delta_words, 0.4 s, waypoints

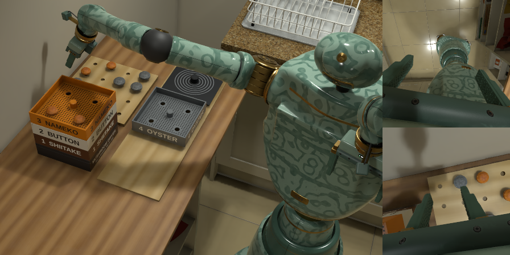R -339 1156 1458, -39 91 16, 36 0 93, 50. L 411 950 789, 0 100 0, -79 0 62, 110. Base. Camera 1327, 3 71 71, 100 -5 0

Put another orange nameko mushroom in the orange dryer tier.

R right 13 down 98 away 109 tipleft 2 L right 0 B500500500
